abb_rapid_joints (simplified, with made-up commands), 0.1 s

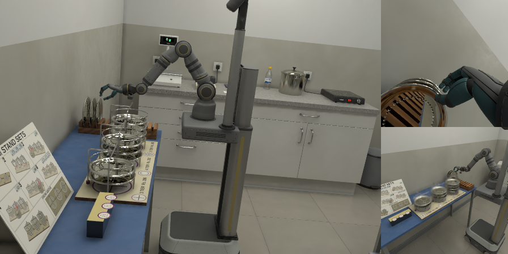R joints 1 28 5 117 5 -46 -5, 622 33 1022, 69 0 -72, 72 0 69, 15, tips 13 26 104, 18 53 105, 4 53 105. Torso joints 583. Base. Camera 240 2097 1511, -5 -96 -29, -99 2 10
MoveAbsJ [1.2,27.7,5.0,117.5,5.2,-46.1,-5.3], v10, fine, tool0;
g_MoveTo 14.6;
Set_thumb [12.8,25.8,104.3];
Set_index [17.6,53.3,105.5];
Set_middle [3.8,52.7,104.8];
Set_torso [583.1];
Set_base [0.0,0.0,0.0];

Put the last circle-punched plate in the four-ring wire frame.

MoveAbsJ [1.3,32.4,4.8,113.5,4.6,-46.7,-5.2], v200, fine, tool0;
g_MoveTo 14.7;
Set_index [17.5,53.4,104.9];
Set_base [0.0,-0.1,0.0];
